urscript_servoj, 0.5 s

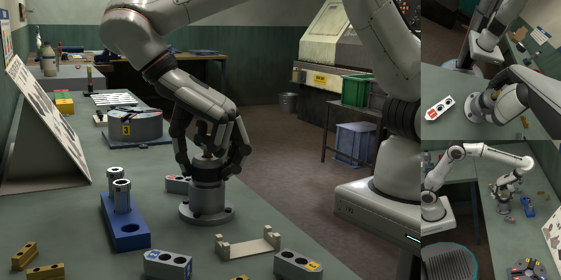R joints 18 30 81 -38 132 148, 516 -133 96, -1 -1 -100, -82 58 0, 50, tips 21 30 177, 34 102 178, 9 101 178, -14 60 80, -31 60 73. Torso joints 442. Camera 918 501 364, -52 -81 -27, -84 54 1
servoj([0.3182, 0.5229, 1.4148, -0.6716, 2.3054, 2.5854])
rq_move(161)
set_thumb([0.021, 0.030, 0.177])
set_index([0.034, 0.102, 0.178])
set_middle([0.009, 0.101, 0.178])
set_ring([-0.014, 0.060, 0.080])
set_little([-0.031, 0.060, 0.073])
set_torso([0.442])

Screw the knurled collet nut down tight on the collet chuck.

servoj([0.3422, 0.5183, 1.4187, -0.6149, 2.2867, 2.6411])
rq_move(186)
set_thumb([0.022, 0.029, 0.177])
set_index([0.034, 0.103, 0.178])
set_middle([0.009, 0.101, 0.177])
set_ring([-0.014, 0.059, 0.080])
set_little([-0.030, 0.059, 0.073])
